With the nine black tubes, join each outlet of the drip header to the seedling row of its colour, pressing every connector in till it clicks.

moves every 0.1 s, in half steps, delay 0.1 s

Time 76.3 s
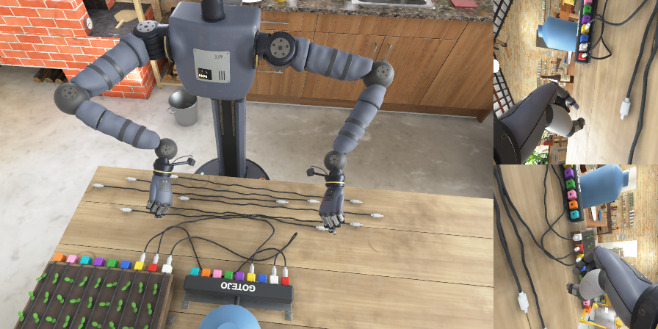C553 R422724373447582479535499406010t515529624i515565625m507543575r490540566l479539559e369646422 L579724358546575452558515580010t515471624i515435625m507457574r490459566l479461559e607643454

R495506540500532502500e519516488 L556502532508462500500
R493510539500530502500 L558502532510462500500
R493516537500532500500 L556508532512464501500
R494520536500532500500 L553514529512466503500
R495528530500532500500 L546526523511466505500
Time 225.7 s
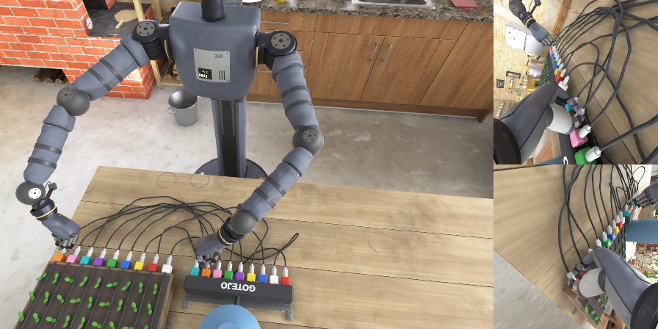C553 R349735342470580448594534497000t517537624i517558626m507545563r490543556l478542551e359657433 L470735331494591458599500486000t516464624i518442625m507455563r490457556l478459551e547665399

Li502523489
hold
Rt500513496i502485495 Lt499488496i500512496
R500500490t500499500i501500500 L502504490t501500500i501500500
R500500492t500498500i500501500 L502504492t500501500i501499500
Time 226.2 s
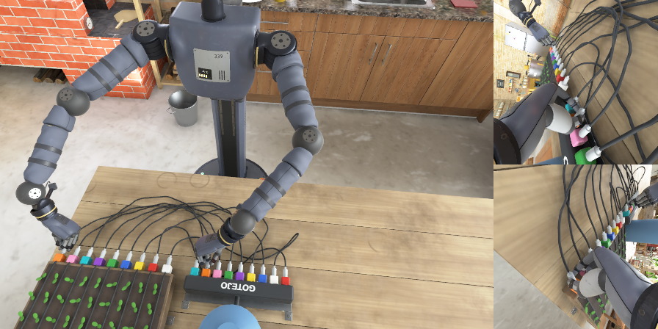C553 R349735342470580448594534497000t517536624i517559627m507545563r490543556l478541551e359657433 L470735331494591458599500486001t517464624i517442625m507455563r490457556l478459551e547665399

R499502496t499498500i499502500 L503504495t500503500i501498500
R500504508t499497500i499503500 L503504507t499503500i501498500
R499504520t499495500i499506499m500500502r500499502l500500501 L502504519e514492501
R499504529t499494500i499504499m500500504r501497503l501499504 L500506527i501500500e516490502
R499504529t499497500i499502499m499500505r500498506l500499503 L500504527i501501499
